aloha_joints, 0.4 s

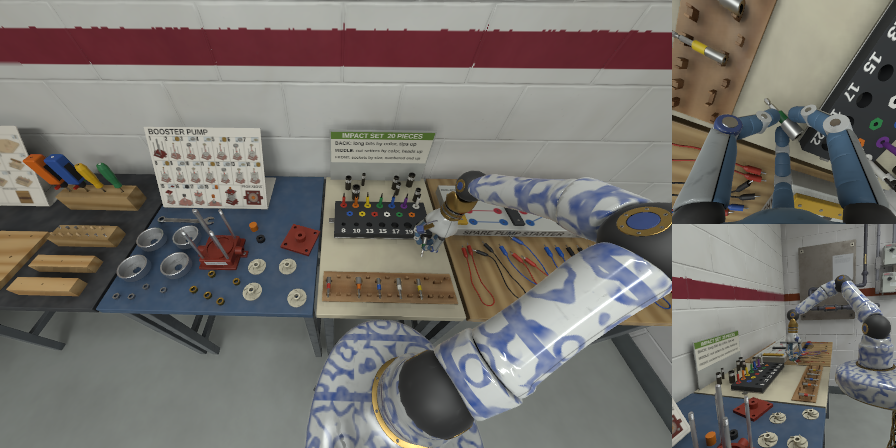R joints 66 46 60 108 -37 53 12, 472 -118 78, 0 18 -98, 100 -2 0, 15, tips 0 -14 145, 14 6 146, -15 6 146. Torso joints 538. Base. Camera 16 153 727, 63 2 -78, 3 -100 0
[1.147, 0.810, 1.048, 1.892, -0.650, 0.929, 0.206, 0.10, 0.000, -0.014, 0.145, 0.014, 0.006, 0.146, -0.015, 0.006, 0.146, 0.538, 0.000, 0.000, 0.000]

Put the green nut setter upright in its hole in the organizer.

[1.106, 0.717, 1.001, 1.996, -0.743, 0.536, 0.378, 0.00, 0.000, -0.013, 0.145, 0.008, 0.005, 0.144, -0.009, 0.005, 0.144, 0.538, 0.000, 0.000, 0.000]
